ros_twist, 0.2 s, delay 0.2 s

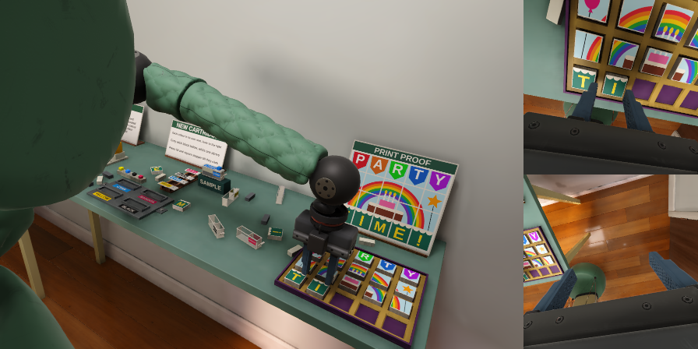R 697 -508 293, 0 0 -100, 0 -100 0, 110. L 590 -55 49, 0 0 -100, 0 -100 0, 39. Base. Camera 56 -213 511, 79 45 -42, 52 -85 7

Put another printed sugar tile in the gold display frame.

right_twist: {linear: {x: 0.000, y: 0.002, z: 0.001}, angular: {x: 0.00, y: 0.00, z: 0.00}}
right_gripper: {position: 0.110}
left_twist: {linear: {x: 0.044, y: 0.228, z: 0.007}, angular: {x: -0.01, y: 0.00, z: 0.04}}
left_gripper: {position: 0.047}
cmd_vel: {linear: {x: 0.000, y: 0.000}, angular: {z: 0.00}}
